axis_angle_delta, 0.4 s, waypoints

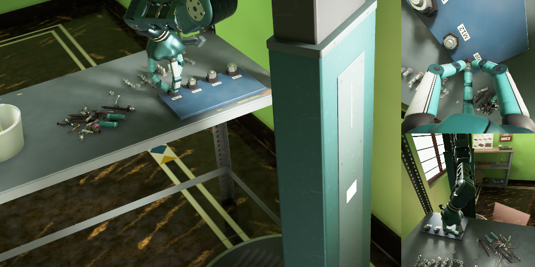R 391 -128 736, 0 0 -100, -2 100 0, 14, tips 0 -14 152, 13 8 151, -14 8 152. Base. Camera -648 1034 1566, 54 -65 -54, -81 -57 -12

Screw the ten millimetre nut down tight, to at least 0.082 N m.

position: 0.0 -0.1 0.0; rotation: 0.00 0.00 -1.00 53.2; gripper: 0.0; thumb: 0.0 0.8 -0.4; index: -0.9 -0.5 -0.5; middle: 1.1 -0.7 -0.6
base: 0.0 0.0 0.0
